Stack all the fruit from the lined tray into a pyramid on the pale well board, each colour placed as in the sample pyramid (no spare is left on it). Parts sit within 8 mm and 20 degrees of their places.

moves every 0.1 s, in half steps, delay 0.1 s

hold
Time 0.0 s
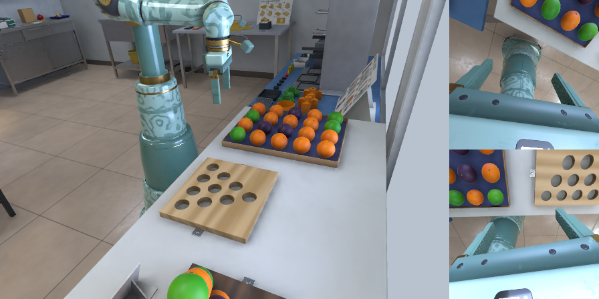C531 R490578450499600499478499402110e421510468 L490576530500600500478500402110e445511586

Le508500506
Le521500515
Le529498522
hold
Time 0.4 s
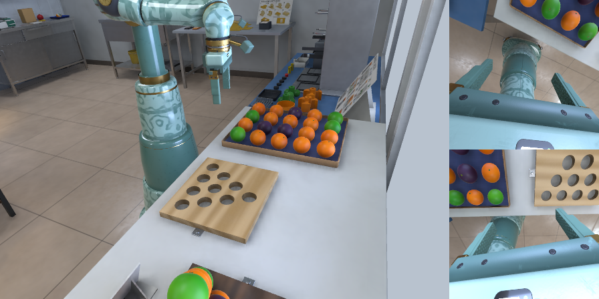C531 R490578450499600499478499402110e421510468 L490576530500600500478500402110e449510589

hold
hold
L498498500
B501498496
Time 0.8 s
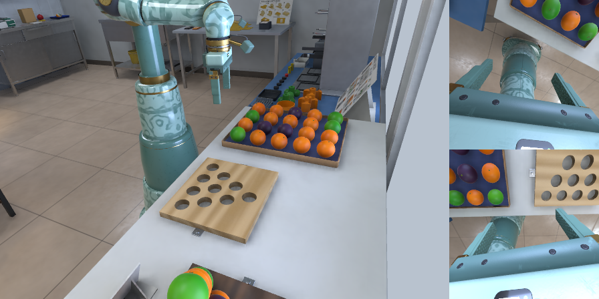C531 R490578450499600499478499402110e421510468 L490576530500600500478500402110e449510589

B502495488
B503490477
B505486465
R498500496 B506481454
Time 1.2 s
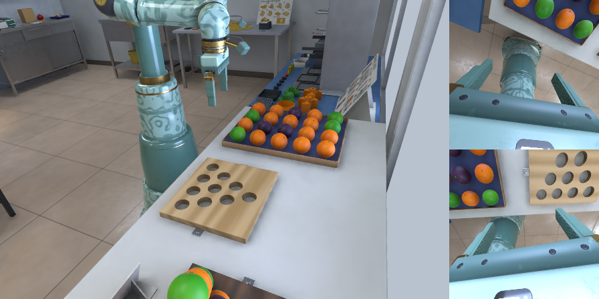C531 R486578444499600499474499404110e419510466 L490576524500600500474500403110e451510586

B507477445
B508473437
B509471430
B510468425
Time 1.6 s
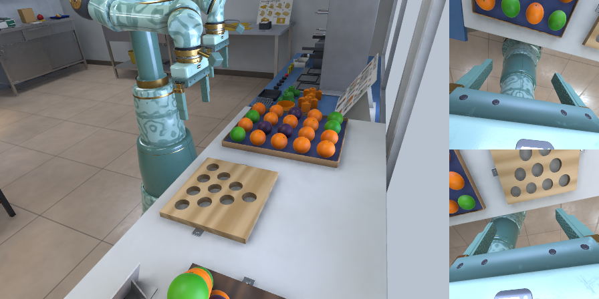C531 R470578423499600499458499409110e408510457 L486576502500600500458500409110e459510571

B510467421
B510466419
B510466419
B510466421
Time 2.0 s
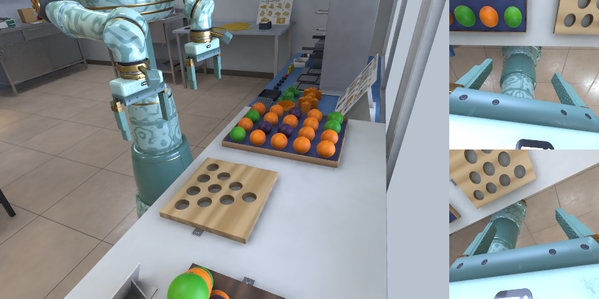C531 R442578399499600500438499422110e390510447 L476576472500600500438500421110e465510546

B509467424
B509469428
B508473434
B507476443
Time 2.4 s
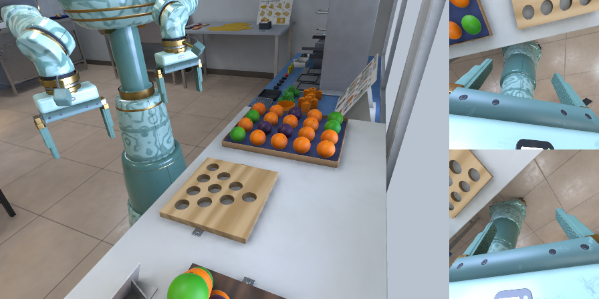C531 R411578384499600500422499437110e371510441 L460576447500600500422500437110e466510521

B507480452
B506484462
B504489472
B502493484
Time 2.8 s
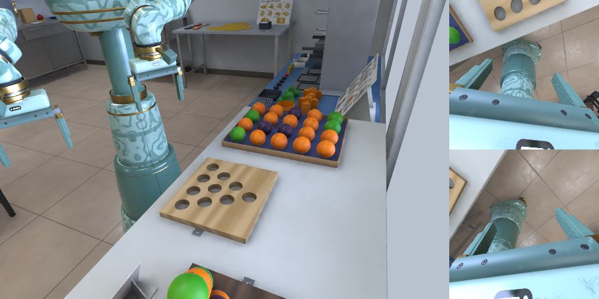C531 R391578378499600500415499448110e357510440 L448576434500600500415500448110e463510505

hold
hold
hold
hold
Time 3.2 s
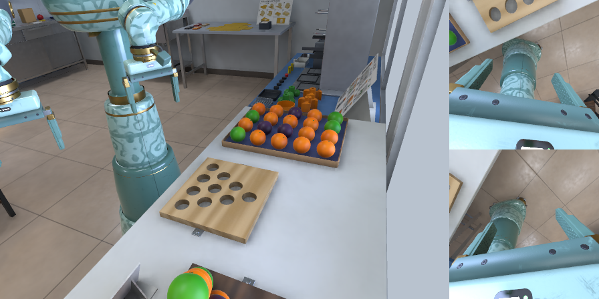C531 R388578377499600500414499449110e355510440 L446576432500600500414500449110e462510502

hold
hold
hold
hold
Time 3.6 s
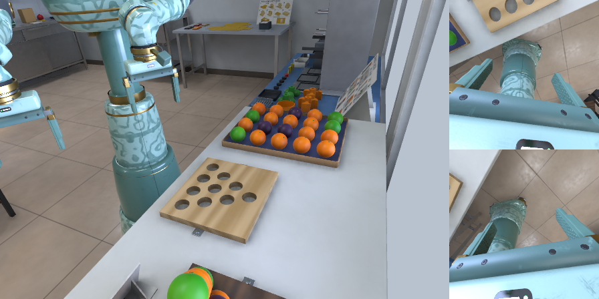C531 R388578377499600500414499449110e355510440 L446576432500600500414500449110e462510502

hold
L504498496498500500500
L513490487494504498500e518498495
L526478473488508495500e541496490
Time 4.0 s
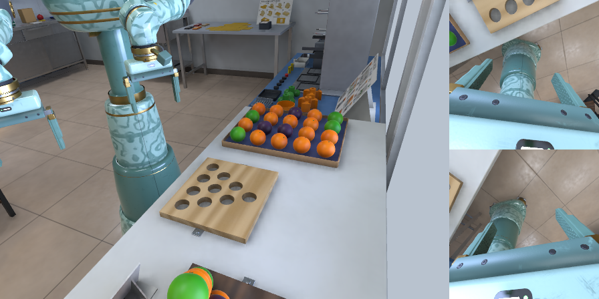C531 R388578377499600500414499449110e355510440 L447576432500600499414500450110e462510502

L542466462484512491500e563490486
L555456455481516491500e583482481
L565446456479522489500e603470480
L572440464479526487500e619456481
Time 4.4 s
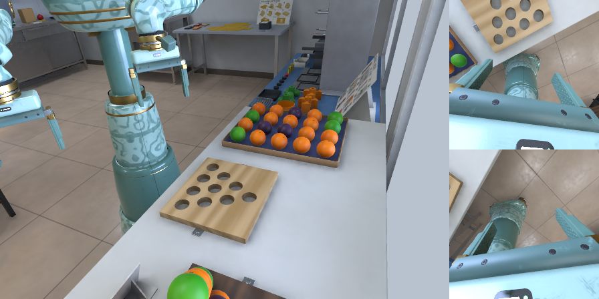C531 R388578377499600500414499449110e355510440 L456568424506599486409500459110e475508500

L577440480483526487500e631440484
L584442505489526489500e637422492
L592446531497522490500e636406502
L599450560506518492500e629390516
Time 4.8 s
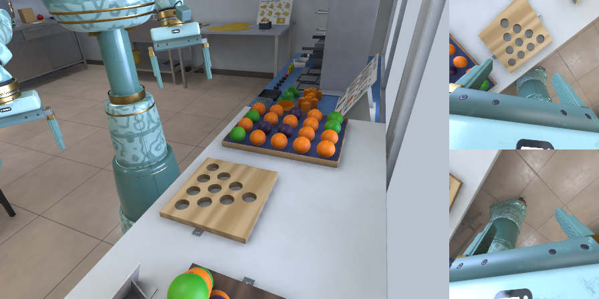C531 R388578377499600500414499449110e355510440 L473555421511596473403505477110e501496497

L601456584512510495500e616382531
L598456606518502497500e599378546
L589458619520494501500e579382561
L573458626522486507500e560388570
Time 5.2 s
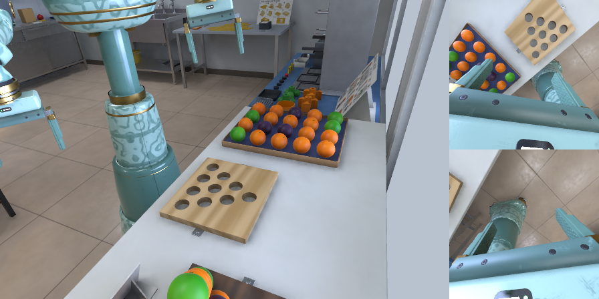C531 R388578377499600500414499449110e355510440 L494545440514597481402510483110e526472503

L551458623521480511500e542402575
L531462614517478513500e526418574
L514468597515478513500e514438567
L501474578511480513500e505456556
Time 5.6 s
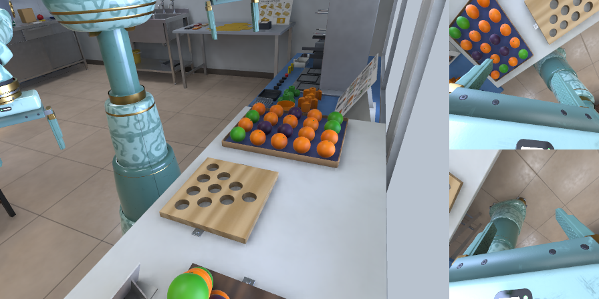C531 R388578377499600500414499449110e355510440 L503537465507600494405505470110e535451519

L495478556509482513500e502466542
L492486536506488508500
L495494518
hold
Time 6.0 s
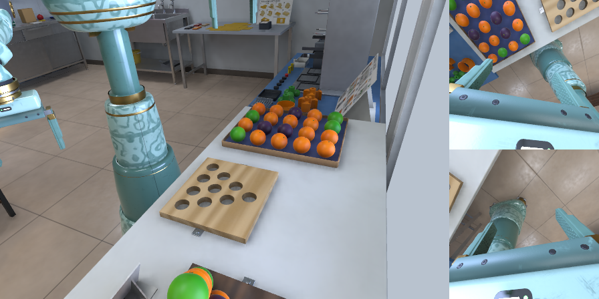C531 R388578377499600500414499449110e355510440 L502533475500600500408500460110e536444529

hold
hold
R500502500
R500506500e502508502 L500506500e500510502
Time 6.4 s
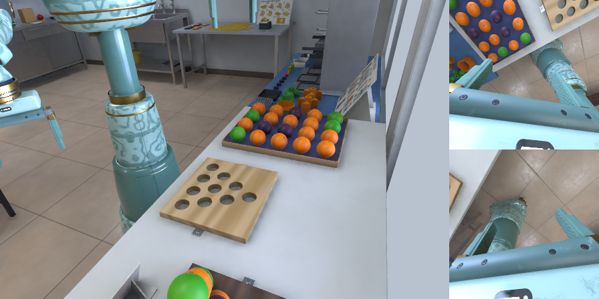C531 R388578377499600500414499449110e355510440 L502533475500600500408500460110e536444529

R500514500e504516502 L500516500e498522506
R500522502e504526504 L500524500e498532506
R500530502e504532502 L500530500e498538506
R500538500e504540502 L498538500e498546506
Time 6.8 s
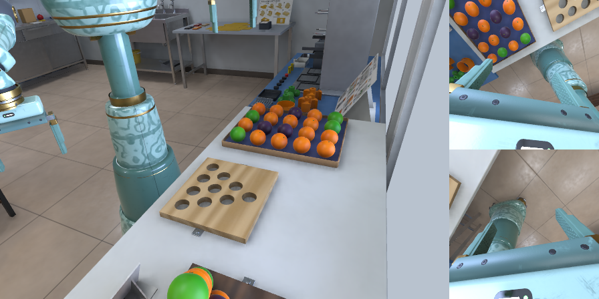C531 R388582377499600500414499449110e355513440 L502537475500600500408500460110e536448530

R500544500e506544502 L498544500e498550506
R500552500e504544500 L500550500e498554504
R500552500e502542500 L500550500e498552504
R498548500e502542500 L500548500e498548502
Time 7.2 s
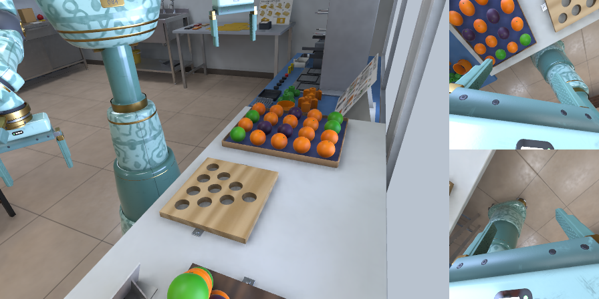C531 R388592377499600500414499449110e356522441 L502547475500600500408500460110e535459531

R500542500e502542502 L500544500e500546504
R500540500e502542502 L500542502e500546504
R500542500e502542502 L500542500e500546504
R500540500e502542502 L500540500e500544504
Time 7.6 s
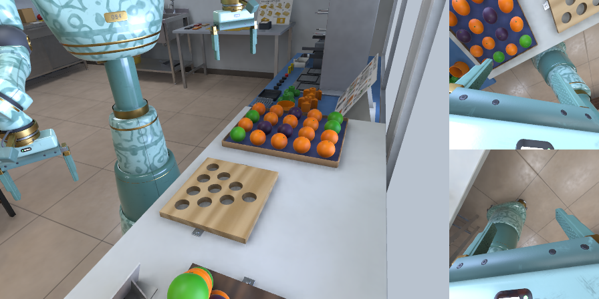C531 R388601377499600500414499449110e357531441 L502557475501600500408500460110e535469531

R500542500e502542502 L500540500e500544502
R498540500e502542502 L500540500e500544504
R498540502e502542502 L498540500e500544504
R500538502e502542502 L498538502e500542504
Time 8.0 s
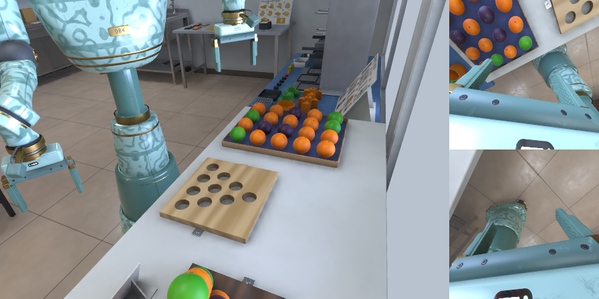C531 R388610377499600500414499449110e357540441 L502566475500600500408500460110e535478532

R500542500e504542502 L500542502e500544502
R500542500e504542500 L500542500e500544502
R500540500e502542502 L500540500e500544502
R500538500e502542502 L500538500e500542502
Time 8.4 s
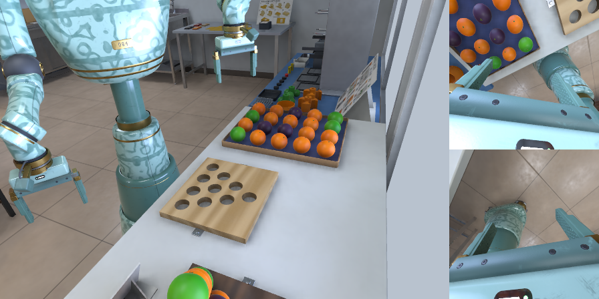C531 R388619377499600500414499449110e358549441 L502574475500600500408500460110e535488532

R500538500e502542502 L500538500e500542502
R500542502e502542500 L498542500500500502500e500546502
R500542500e502542502 L498542500e500546502
R498544500e502544502 L500542500e500546500
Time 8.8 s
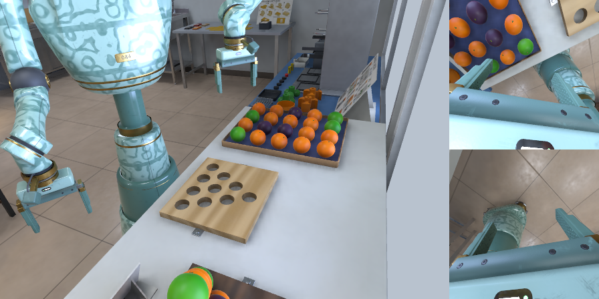C531 R388628378499600500414499449110e358557442 L502583475500600500408500460110e535497533

R498542500e502544502 L500542500e500546500
R500542502e502544502 L498544500e500546500
R500542500e504542500 L498542502e500546500
R500540500e504542500 L500540500e500544502
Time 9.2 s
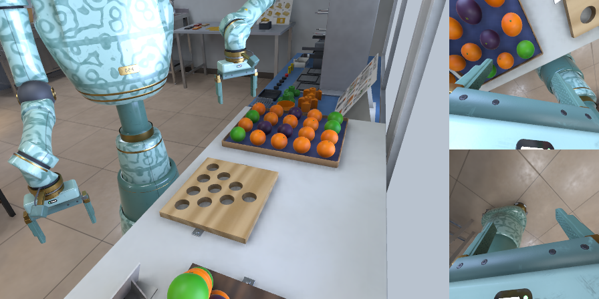C531 R388637378499600500414499449110e358567442 L502592475500600500408500460110e535507533

R500538500e504542502 L500538500e500542502
R500540500e504542502 L500538500e500544500
R500542500e504542500 L500540500e500544500
R500540500e504542502 L500542500e500544500
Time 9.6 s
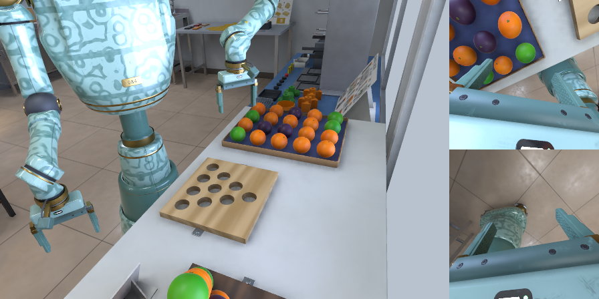C531 R388646377499600500414499449110e359576442 L502601475500600500408500460110e535516533

R500540500e504542502 L500540502e500544502
R500538500e506542502 L500538500e500544502
R500534500e506542504 L500534500e502542502
R500526500e508542506 L500526500e502538504
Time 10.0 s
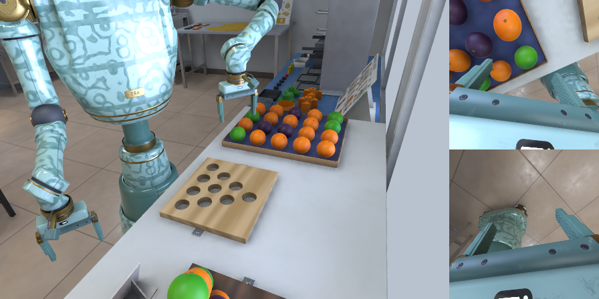C531 R388654377499600500414499449110e360585443 L502609475500600500408500460110e535525533

R498518500e508530504 L500518502e500526504
R500510500e506514502 L500510502e500516502
Re504502500
hold
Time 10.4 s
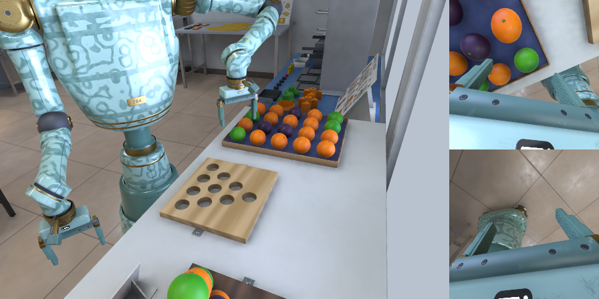C531 R388657377499600500414499449110e362591444 L502612475500600500408500460110e535531534

hold
L498502500
hold
L498512498500500500460
L496532496500500500460
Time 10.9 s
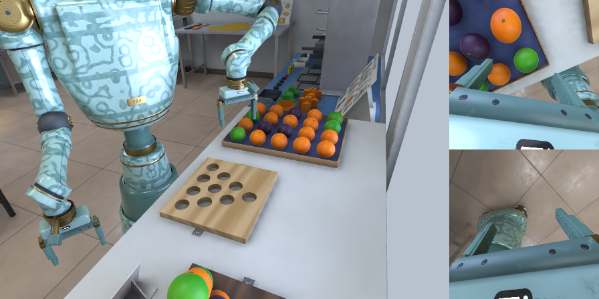C531 R388657377499600500414499449110e362591444 L502613475500600500408500460110e535531534

L494552496500500500472
L496560498
L498552498
L498534500
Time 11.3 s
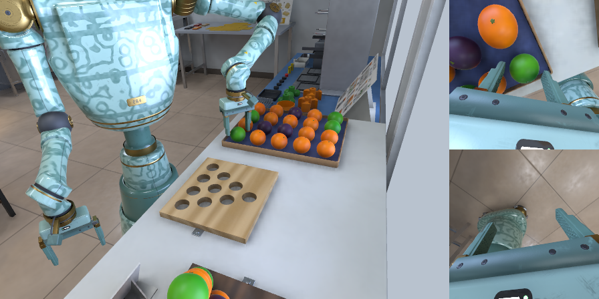C531 R388657377499600500414499449110e362591444 L502624474500600500408500460068e534536531

L498520500
hold
hold
L502498502500500500483
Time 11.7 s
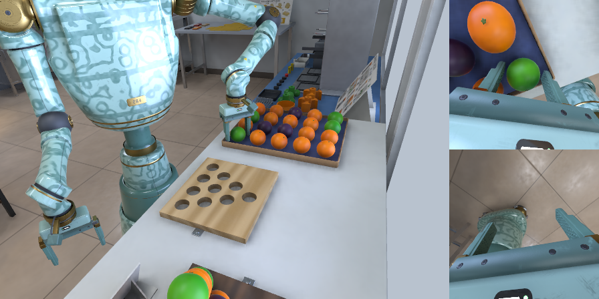C531 R388657377499600500414499449110e362591444 L501627474500600500408500460068e533539530

hold
L500500500
hold
hold
